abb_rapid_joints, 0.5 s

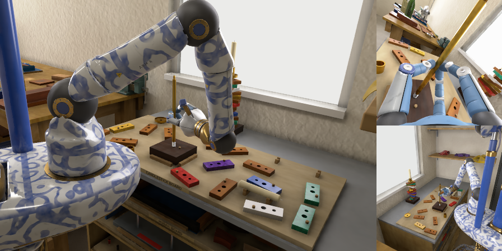R joints 34 50 17 120 62 84 -77, 405 126 177, -5 100 0, 100 5 6, 5, tips 0 -17 146, 4 5 145, -7 5 143. Torso joints 576. Base. Camera -49 -721 499, 48 80 -36, 87 -49 5
MoveAbsJ [34.2,49.7,16.9,119.8,62.0,84.1,-77.2], vmax, fine, tool0;
g_MoveTo 5.3;
Set_thumb [0.0,-17.2,146.2];
Set_index [3.6,4.8,145.1];
Set_middle [-7.3,4.7,143.2];
Set_torso [576.0];
Set_base [0.0,0.0,0.0];

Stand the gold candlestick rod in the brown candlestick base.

MoveAbsJ [34.0,51.3,16.7,119.1,61.7,83.7,-78.0], vmax, fine, tool0;
g_MoveTo 0.0;
Set_thumb [0.0,0.0,137.2];
Set_index [-12.5,-9.1,132.0];
Set_middle [6.6,-3.7,133.8];
